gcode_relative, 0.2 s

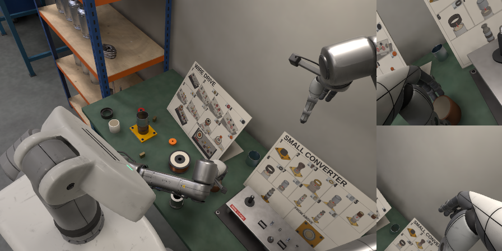R 646 -174 566, 0 0 -100, 100 0 0, 104, tips 9 -10 133, 25 112 135, 7 113 135, -11 113 131. L 575 -16 52, 0 0 -100, -100 -4 0, 46, tips 13 -19 134, 26 -81 136, 7 -81 136, -11 -43 72. Base. Camera 9 -210 1048, 55 36 -75, 63 -77 9

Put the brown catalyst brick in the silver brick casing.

T2 G91 G1 X0.0 Y0.0 Z0.0 A0.0 B0.0 C0.0 S30.8
T2 M100 (thumb) 0.9 -11.8 -1.9
T2 M100 (index) -0.9 0.6 -0.9
T2 M100 (middle) 0.0 -0.4 -1.7
T2 M100 (ring) 0.0 -0.1 -2.4
